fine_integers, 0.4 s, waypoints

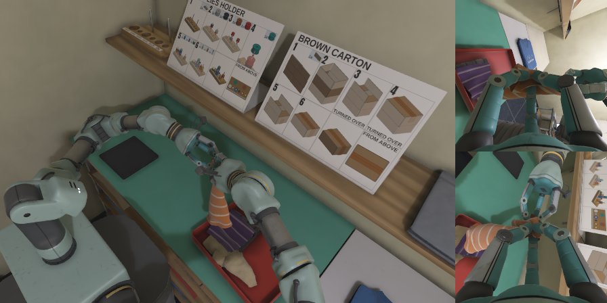R 462 -43 394, 32 78 -54, 89 -5 46, 1, tips 0 -5 148, 7 6 147, -7 9 148. L 515 13 340, 28 -91 -30, 23 -24 94, 8, tips 0 11 146, 11 -6 145, -11 -6 146. Base. Camera 47 -437 1043, 53 46 -71, 70 -71 6
46153,-4347,39400,-16208,-19491,-13196,149,0,-484,14787,718,638,14654,-749,911,14817,51450,1255,33962,18262,4182,1035,849,0,1121,14556,1090,-590,14534,-1144,-645,14556,0,0,0

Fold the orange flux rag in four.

46160,-4343,39399,-16214,-19489,-13190,3920,0,2493,12649,-2431,-1376,11803,2615,-1467,11680,51128,1380,33928,18268,4185,1036,1644,0,1674,14651,1520,-925,14670,-1577,-879,14693,-1,1,-4
